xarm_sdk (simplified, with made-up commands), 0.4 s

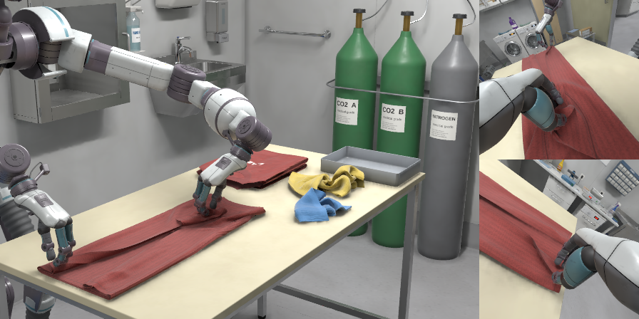R 646 -274 45, 2 -1 -100, 100 0 2, 19, tips 22 38 153, 30 77 154, 6 78 154. L 733 218 45, -26 0 -97, 6 100 -1, 26, tips 21 -35 153, 30 -81 155, 6 -81 155. Base. Camera 1918 -1256 764, -56 77 -29, 81 59 0
right.set_servo_cartesian([646.3, -273.8, 45.2, 178.9, 0.5, 90.0])
right.set_gripper_position(136)
right.move_thumb(21.8, 38.2, 153.2)
right.move_index(29.7, 77.3, 154.4)
right.move_middle(5.7, 77.8, 154.1)
left.set_servo_cartesian([732.8, 217.8, 45.2, -179.3, -14.8, 176.3])
left.set_gripper_position(185)
left.move_thumb(20.9, -34.7, 153.1)
left.move_index(29.7, -81.1, 155.0)
left.move_middle(6.1, -80.9, 154.9)
base.move(0.0, 0.0, 0.0)

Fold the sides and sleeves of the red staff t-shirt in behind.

right.set_servo_cartesian([639.5, -273.2, 38.1, 169.9, 0.3, 89.9])
right.set_gripper_position(134)
right.move_thumb(22.1, 37.6, 153.6)
right.move_index(29.8, 77.9, 154.3)
right.move_middle(5.5, 77.3, 154.0)
left.set_servo_cartesian([727.3, 217.2, 44.0, -178.8, -12.1, 174.6])
left.set_gripper_position(186)
left.move_thumb(20.9, -34.5, 153.3)
left.move_index(29.7, -81.2, 155.0)
left.move_middle(6.1, -81.0, 154.8)
